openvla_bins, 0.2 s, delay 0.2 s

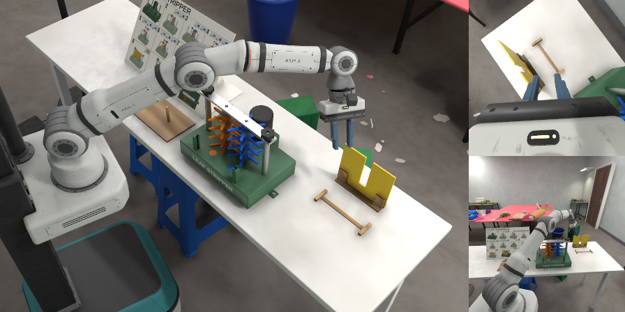R 291 -34 1446, 9 93 35, -98 15 -15, 30. Base. Camera 1252, 1 -66 -75

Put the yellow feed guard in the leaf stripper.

144 130 132 125 109 102 69 128 128 128
